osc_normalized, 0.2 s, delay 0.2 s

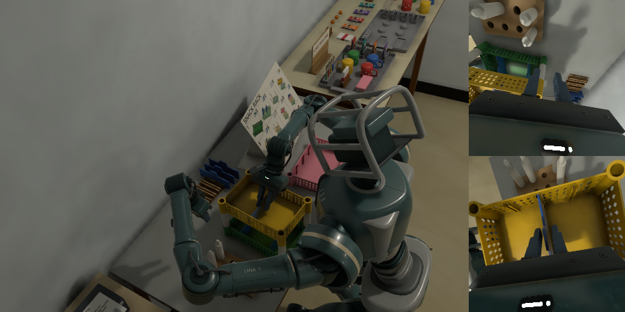R 335 34 174, 6 49 -87, 99 -11 0, 20. L 478 177 198, -5 -26 -96, 99 -11 -2, 28. Base. Camera -150 789 1291, 43 -57 -70, -85 -52 -10

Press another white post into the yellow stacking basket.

[0.002, -0.086, 0.206, 0.000, 0.000, 0.000, 0.63, 0.000, 0.000, 0.000, 0.000, 0.000, 0.000, 0.50, 0.000, 0.000, 0.000]
